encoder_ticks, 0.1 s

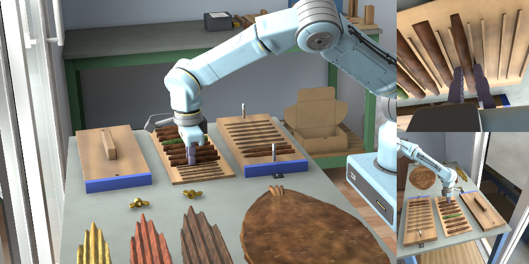R joints -30 50 -49 89 21 71 128, 628 13 25, 0 0 -100, -5 100 0, 16. Torso joints 397. Camera 813 1495 627, -13 -93 -34, -99 16 -5
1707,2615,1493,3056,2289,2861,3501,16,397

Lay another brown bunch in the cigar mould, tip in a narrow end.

1707,2615,1493,3057,2289,2861,3500,10,397
